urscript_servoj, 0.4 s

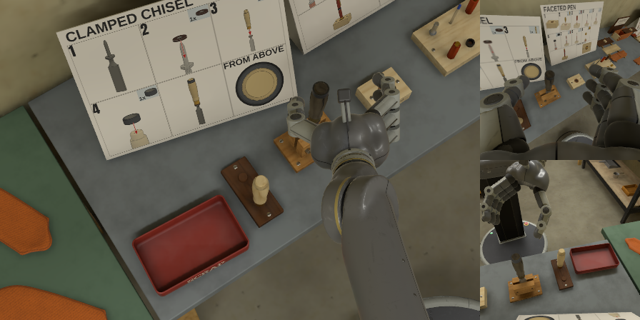R joints -90 56 -89 129 27 18 113, 598 -10 1112, 60 -56 -56, -62 -78 12, 109, tips 0 -72 176, 30 61 178, 0 61 178, -30 61 178. Torso joints 790. Camera 333 425 2106, 28 -23 -93, -66 -76 -1
servoj([-1.5737, 0.9773, -1.5579, 2.2468, 0.4674, 0.3213, 1.9737])
rq_move(72)
set_thumb([0.000, -0.072, 0.176])
set_index([0.030, 0.061, 0.178])
set_middle([0.000, 0.061, 0.178])
set_ring([-0.030, 0.061, 0.178])
set_torso([0.790])

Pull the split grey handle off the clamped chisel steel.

servoj([-1.5581, 0.9888, -1.3703, 2.3226, 0.6714, 0.0754, 2.0994])
rq_move(123)
set_thumb([0.000, -0.057, 0.176])
set_index([0.030, 0.044, 0.178])
set_middle([0.000, 0.044, 0.178])
set_ring([-0.030, 0.044, 0.178])
